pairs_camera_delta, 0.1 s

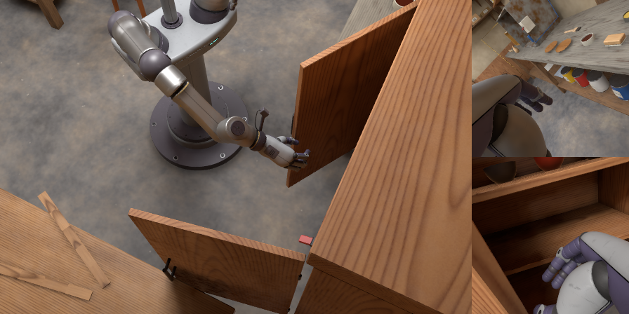R 205 -27 1525, 63 -10 77, 58 72 -38, 32, tips 16 27 137, 25 76 137, 6 76 138, -14 76 134. L 37 -553 1645, 10 32 94, -76 64 -14, 106, tips 17 12 136, 28 -115 137, 5 -116 138, -18 -116 134. Camera 2290, -5 -44 -90

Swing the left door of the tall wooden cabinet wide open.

R: position x=+34 y=-11 z=+1 rotation rx=+0.5 ry=+3.4 rz=-8.9 thumb thumb_x=+0 thumb_y=+0 thumb_z=+0 index index_x=+0 index_y=+0 index_z=+0 ring ring_x=+0 ring_y=+0 ring_z=+0 | L: position x=+0 y=+0 z=+0 rotation rx=+0.0 ry=-0.1 rz=+0.0
